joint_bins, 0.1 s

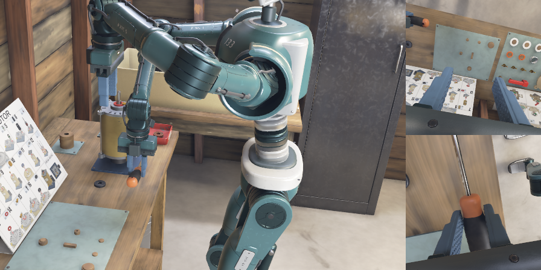R joints 85 5 -120 94 82 -60 3, 369 19 103, 0 -1 -100, -100 1 0, 29. L joints 135 62 -113 111 116 -98 46, 385 286 456, 0 -2 -100, 2 100 -2, 55. Torso joints 484. Base. Camera 78 1403 921, 6 -90 -43, -99 -11 7

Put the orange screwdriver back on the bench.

120 125 124 119 124 132 126 0 128 128 128 128 128 128 128 127 128 128 128 128
